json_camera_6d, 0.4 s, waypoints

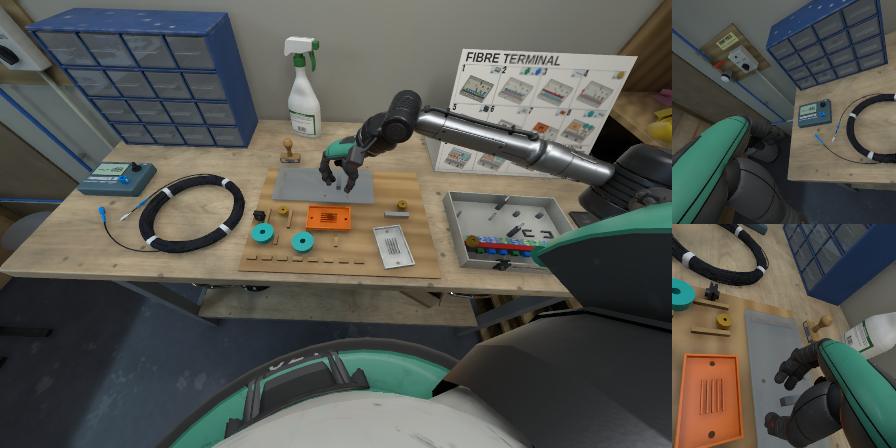R 7 -98 542, -3 59 81, -80 -49 33, 33, tips 15 22 125, 23 70 125, 6 71 125, -10 40 66, -22 39 59. L -463 -77 121, -1 57 82, 45 73 -50, 96, tips 15 12 123, 21 -106 124, 4 -106 125, -13 -107 122, -28 -104 102. Base. Head -18 52. Camera 1364, 2 -57 -82
{"right": {"position": [0.007, -0.098, 0.542], "rotation": [-0.596, 0.640, -0.486, -0.803, -0.495, 0.333], "gripper": 0.033, "thumb": [0.015, 0.022, 0.125], "index": [0.023, 0.070, 0.125], "middle": [0.006, 0.071, 0.125], "ring": [-0.010, 0.040, 0.066], "little": [-0.022, 0.039, 0.059]}, "left": {"position": [-0.463, -0.077, 0.121], "rotation": [0.891, -0.367, 0.268, 0.454, 0.734, -0.505], "gripper": 0.096, "thumb": [0.015, 0.012, 0.123], "index": [0.021, -0.106, 0.124], "middle": [0.004, -0.106, 0.125], "ring": [-0.013, -0.107, 0.122], "little": [-0.028, -0.104, 0.102]}, "base": [0.000, 0.000, 0.000], "head": [-0.307, 0.906]}

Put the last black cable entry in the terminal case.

{"right": {"position": [-0.082, -0.074, 0.524], "rotation": [-0.891, 0.356, -0.280, -0.453, -0.732, 0.510], "gripper": 0.033, "thumb": [0.015, 0.022, 0.125], "index": [0.023, 0.070, 0.125], "middle": [0.006, 0.071, 0.125], "ring": [-0.010, 0.040, 0.066], "little": [-0.021, 0.039, 0.059]}, "left": {"position": [-0.464, -0.077, 0.121], "rotation": [0.891, -0.367, 0.268, 0.454, 0.734, -0.505], "gripper": 0.096, "thumb": [0.015, 0.012, 0.123], "index": [0.021, -0.106, 0.124], "middle": [0.004, -0.106, 0.125], "ring": [-0.013, -0.107, 0.122], "little": [-0.028, -0.104, 0.102]}, "base": [0.000, 0.000, 0.000], "head": [-0.307, 0.906]}
